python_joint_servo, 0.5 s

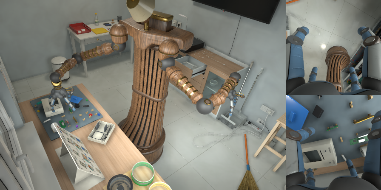R joints 71 64 -87 105 64 -99 25, 624 -428 115, 0 -2 -100, 99 12 0, 159, tips 0 -89 179, 143 0 160, 0 89 179, -140 0 163. L joints 62 76 87 115 -79 -99 53, -153 714 211, 0 -1 -100, 66 75 0, 195, tips 0 110 179, 110 0 179, 0 -110 179, -110 0 179. Torso joints 346. Base. Camera 1322 836 1279, -66 -42 -62, -57 82 6
right.servo_j([1.233, 1.121, -1.524, 1.839, 1.123, -1.734, 0.436])
right.gripper.move(0.159)
right.move_thumb(0.000, -0.089, 0.179)
right.move_index(0.143, 0.000, 0.160)
right.move_middle(0.000, 0.089, 0.179)
right.move_ring(-0.140, 0.000, 0.163)
left.servo_j([1.078, 1.328, 1.514, 2.011, -1.378, -1.728, 0.924])
left.gripper.move(0.195)
left.move_thumb(0.000, 0.110, 0.179)
left.move_index(0.110, 0.000, 0.179)
left.move_middle(0.000, -0.110, 0.179)
left.move_ring(-0.110, 0.000, 0.179)
torso.move(0.346)
base.move(0.000, 0.000, 0.000)

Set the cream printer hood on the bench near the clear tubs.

right.servo_j([1.291, 1.108, -1.422, 1.611, 1.112, -1.718, 0.636])
right.move_thumb(0.000, -0.090, 0.179)
right.move_index(0.146, 0.000, 0.158)
right.move_ring(-0.146, 0.000, 0.157)
left.servo_j([1.077, 1.329, 1.513, 2.012, -1.378, -1.728, 0.924])
